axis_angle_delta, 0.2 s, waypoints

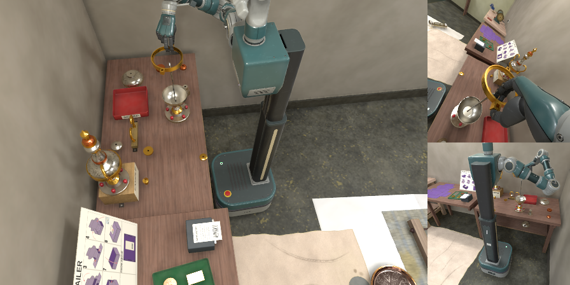R 346 -270 1154, 3 7 -100, 35 94 7, 23, tips 16 27 124, 24 66 126, 7 66 125, -10 43 56, -22 41 51. Base. Camera 346 866 2165, -9 -51 -86, -99 17 0

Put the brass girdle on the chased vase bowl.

position: -0.6 -1.9 -4.2; rotation: -0.14 0.63 -0.76 1.1; gripper: 0.8; thumb: 0.3 2.5 -0.8; index: -0.2 -1.3 -0.4; middle: -0.1 -1.1 -0.4; ring: 0.0 -0.1 0.0; little: 0.0 0.0 0.0
base: 0.0 0.0 0.0
